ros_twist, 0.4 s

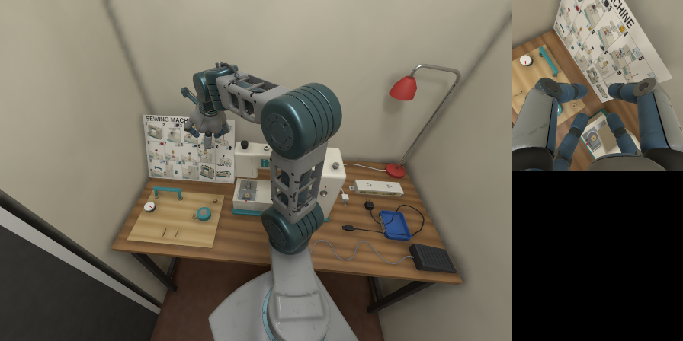R 639 16 1056, 47 6 -88, -26 -95 -20, 48, tips 0 -33 158, 34 0 158, 0 33 157, -34 0 157. Base. Head -26 47. Camera 11 128 1532, 61 -30 -74, -44 -90 0

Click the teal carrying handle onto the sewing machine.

twist: {linear: {x: 0.099, y: 0.225, z: -0.130}, angular: {x: -0.01, y: -0.46, z: 0.51}}
gripper: {position: 0.048}
thumb: {thumb_x: 0.000, thumb_y: 0.000, thumb_z: 0.000}
index: {index_x: 0.000, index_y: 0.000, index_z: 0.000}
middle: {middle_x: 0.000, middle_y: 0.000, middle_z: 0.000}
ring: {ring_x: 0.000, ring_y: 0.000, ring_z: 0.000}
cmd_vel: {linear: {x: 0.000, y: 0.000}, angular: {z: 0.000}}
head: {pan: 0.00, tilt: 0.00}
